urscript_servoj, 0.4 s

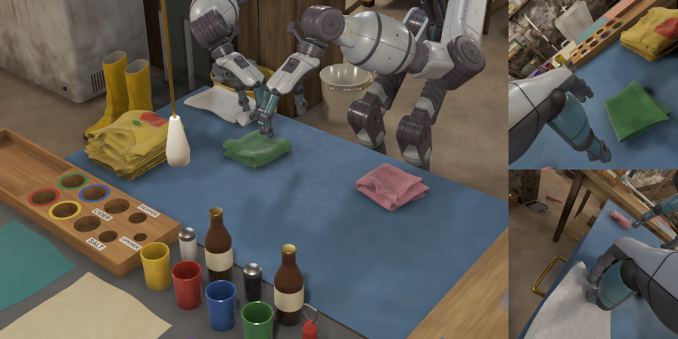R joints 112 28 -72 70 105 -72 -53, 868 -34 825, 0 3 -100, 2 100 3, 13, tips 21 43 152, 30 76 154, 6 77 154. L joints 104 26 -43 75 41 -84 24, 984 178 918, 0 1 -100, -100 8 0, 110, tips 21 7 153, 30 -123 155, 6 -123 154. Torso joints 291. Base. Camera 2213 1158 1805, -63 -55 -55, -65 76 -3
servoj([1.9464, 0.4918, -1.2494, 1.2248, 1.8243, -1.2493, -0.9286]) # right
rq_move(227) # right
set_thumb([0.021, 0.043, 0.152]) # right
set_index([0.030, 0.076, 0.154]) # right
set_middle([0.006, 0.077, 0.154]) # right
servoj([1.8069, 0.4485, -0.7518, 1.3019, 0.7156, -1.4638, 0.4274]) # left
rq_move(19) # left
set_thumb([0.021, 0.007, 0.153]) # left
set_index([0.030, -0.123, 0.155]) # left
set_middle([0.006, -0.123, 0.154]) # left
set_torso([0.291])
set_base([0.000, 0.000, 0.0000])

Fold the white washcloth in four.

servoj([1.9429, 0.4940, -1.2496, 1.2213, 1.8243, -1.2520, -0.9335]) # right
rq_move(255) # right
set_thumb([0.024, 0.067, 0.144]) # right
set_index([0.030, 0.059, 0.149]) # right
set_middle([0.006, 0.067, 0.151]) # right
servoj([1.8076, 0.4476, -0.7520, 1.2995, 0.7156, -1.4631, 0.4264]) # left
set_thumb([0.022, 0.007, 0.154]) # left
set_index([0.030, -0.122, 0.155]) # left
set_base([0.000, 0.000, 0.0001])
